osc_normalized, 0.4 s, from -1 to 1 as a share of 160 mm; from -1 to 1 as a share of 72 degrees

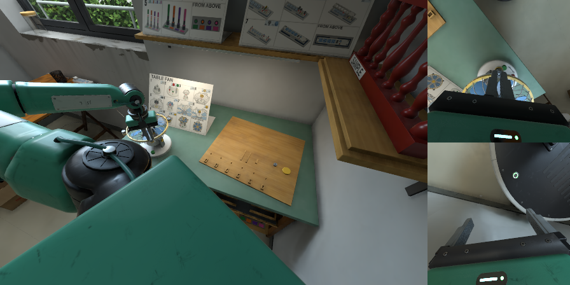R -81 -305 435, 0 1 -100, 64 77 1, 110. L 228 601 967, 0 0 -100, -90 44 0, 7. Base. Head 46 49. Camera 104 58 1469, 46 47 -75, 72 -70 0

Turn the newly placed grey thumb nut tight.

[0.000, 0.000, 0.000, 0.000, 0.000, 0.000, -1.00, -0.001, 0.003, 0.005, -0.002, 0.001, 0.662, 0.84, 0.000, 0.000, 0.000, 0.000, 0.000]
